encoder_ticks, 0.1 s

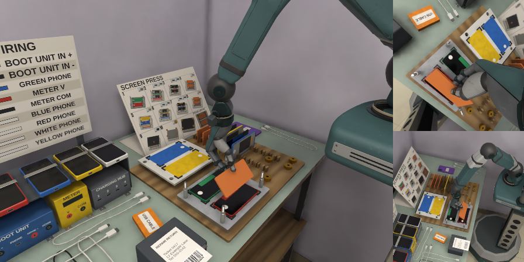R joints -39 40 115 30 29, 344 268 122, -64 -14 -75, 75 10 -66, 1, tips 15 39 124, 24 54 125, 7 54 125. Torso joints 742. Base. Camera -70 735 563, 69 -56 -46, -63 -77 1
1605,2506,3355,2385,2379,1,15,39,124,24,54,125,7,54,125,742,0,0,2048

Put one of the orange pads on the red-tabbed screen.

1606,2548,3346,2352,2377,0,16,49,121,22,50,124,6,50,123,743,0,0,2048
